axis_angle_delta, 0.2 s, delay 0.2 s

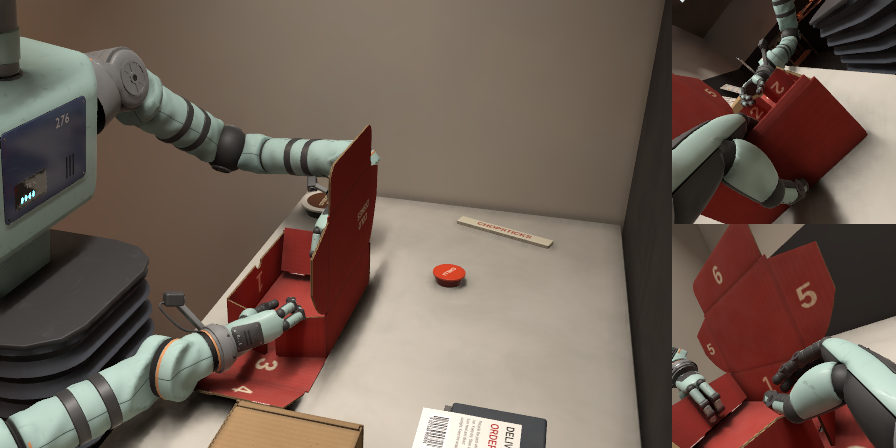R 432 45 870, -4 98 -21, 97 9 23, 11, tips 16 31 103, 18 55 105, 5 55 105. L 432 254 825, -1 -26 -97, 1 97 -26, 30, tips 13 -20 104, 18 -62 105, 3 -62 105. Base. Camera 783 -838 1467, -26 86 -44, 96 29 0

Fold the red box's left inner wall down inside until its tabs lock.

right position: -0.1 0.1 -0.5; rotation: 0.64 0.66 -0.39 0.6; gripper: 1.7; thumb: -0.3 -0.6 0.1; index: 0.0 0.0 0.0; middle: -0.1 -0.1 0.0
left position: 0.1 0.2 -0.3; rotation: -0.98 -0.18 -0.03 0.8; gripper: 0.9; thumb: 0.1 -1.6 -0.4; index: -0.1 1.2 -0.2; middle: 0.0 0.8 -0.2
base: 0.0 0.0 0.0
